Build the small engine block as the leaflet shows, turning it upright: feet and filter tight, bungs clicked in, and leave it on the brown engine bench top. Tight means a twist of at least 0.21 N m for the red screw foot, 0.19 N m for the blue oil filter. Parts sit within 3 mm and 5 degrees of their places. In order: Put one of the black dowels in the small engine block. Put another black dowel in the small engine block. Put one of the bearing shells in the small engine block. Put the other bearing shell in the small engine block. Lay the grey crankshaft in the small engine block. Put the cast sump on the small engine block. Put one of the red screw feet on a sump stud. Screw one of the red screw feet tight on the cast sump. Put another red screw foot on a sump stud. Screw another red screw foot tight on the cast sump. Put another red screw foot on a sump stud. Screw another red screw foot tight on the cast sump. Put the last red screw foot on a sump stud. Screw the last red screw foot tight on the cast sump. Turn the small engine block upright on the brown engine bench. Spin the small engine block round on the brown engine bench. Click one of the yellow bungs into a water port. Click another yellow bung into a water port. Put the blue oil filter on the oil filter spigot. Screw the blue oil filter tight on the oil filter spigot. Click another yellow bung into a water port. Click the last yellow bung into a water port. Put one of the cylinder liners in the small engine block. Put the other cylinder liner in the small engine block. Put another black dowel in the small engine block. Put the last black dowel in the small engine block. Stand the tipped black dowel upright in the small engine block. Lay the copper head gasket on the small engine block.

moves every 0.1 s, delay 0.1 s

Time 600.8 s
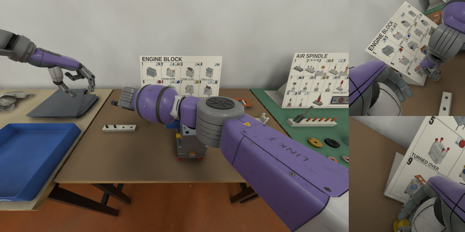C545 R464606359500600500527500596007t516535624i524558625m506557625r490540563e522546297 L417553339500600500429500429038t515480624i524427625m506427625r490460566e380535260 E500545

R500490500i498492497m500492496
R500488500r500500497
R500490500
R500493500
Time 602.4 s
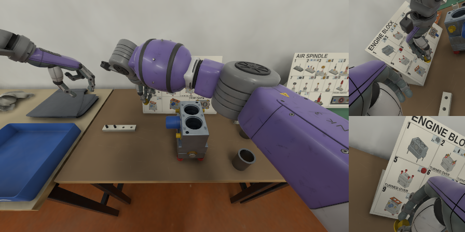C545 R467573356488599494533510594007t515535624i524557625m505557625r490543556e532527302 L418553339501600499430500429038t515480624i524427625m506427625r490460566e380535260 E500545

R540472479491507512500e554493502 L514505495490490494500
R545480476491508512500e559502498 L517507494488488493500
R546484475491508512500e557505494 L518507493488487493500
R546487475491508513500e558508489 L517508492487487493500
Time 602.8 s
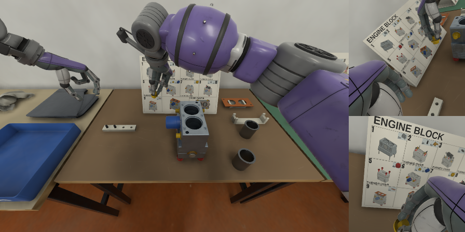C545 R481559348470594485540526588007t515536624i524557625m506557625r490543556e554523302 L424555337509599486440495420038t515480624i524427625m506427625r490460566e381535261 E500545

R547488474491508513500e558509484 L517507493487487492500
R547491474490508513500 L517507493488488492500
R547494474490508513500 L517508493488488492500
R546498475490508514500 L517508493487487493500
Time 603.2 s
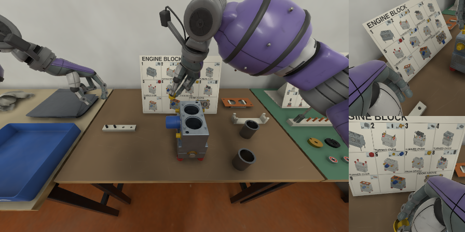C545 R503553335448583479543547577007t515536624i524557625m506557625r490543556e584528293 L433558332526592470457483411038t515480624i524427625m506427625r490460566e381537262 E500545

R546502475490508514500 L517508492487487493500
R545507475490509514500 L517508492487487493500
R543510475490509514500 L517508492487487492500
R542512476490509514500 L517508492488488492500
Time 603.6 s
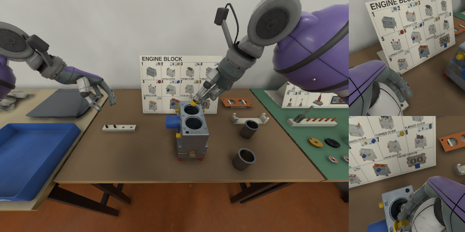C545 R521553324430567477541565564007t515536624i524557625m506557625r490543556e604535276 L440561329542581460472470409038t515480624i524427625m506427625r490460566e381539262 E500545

R541513477490508515500 L517509492488488492500
R535514480490508514500 L517509491487487493500
R527516483491509514500 L517508491487487493500
R519518486491509514500 L517509491487487492500
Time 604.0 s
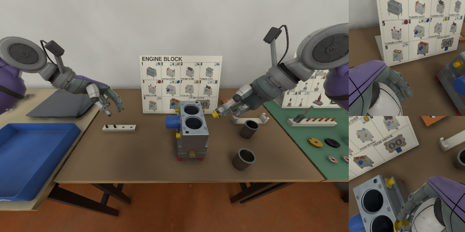C545 R535557316416550478534579552007t515535624i524557625m506557625r490543556e615537260 L448564325557570456483457411038t515480624i524427625m506427625r490460566e381540261 E500545

R512519489491508514500t501517493i497491496m499490495 L517509492488487492500
R506520493491508514500t501515495i497492497m499491496 L516509492488487493500
R502521495490509514500t500514495i498493497m500492496 L517509491487487493500
R499521496491509514500 L517509490487488492500
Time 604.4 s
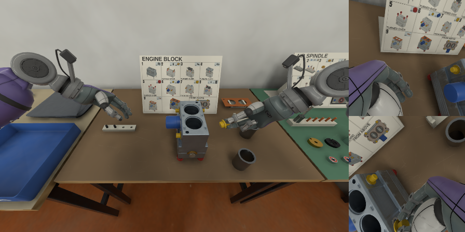C545 R540565311405529485521590537007t515535624i524557625m506557625r490543556e621536245 L456567322572554457494443418038t515480624i524427625m506427625r490460566e381542259 E500545

R497522496491509514500 L518509490487488492500e497501493
R495522496491508513500 L518508491488487493500
R494520497492508512500 L517508491488487493500
R492517498495505508500 L517509490487487493500
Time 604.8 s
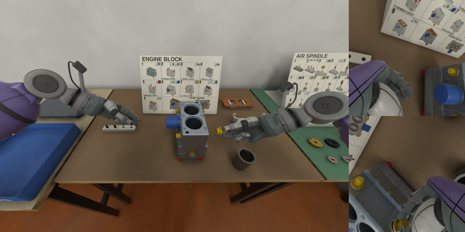C545 R539573310400507495506597522007t515535624i524557625m507557625r490543556e622537241 L464570318585538463501428430038t515480624i524427625m506427625r490460566e380543256 E500545

R490512499498503503500 L517509490487487492500
R493506499 L518509490487487492500
R497502499 L518509489488488493500
R500501500500500500500 L518508489488488493500
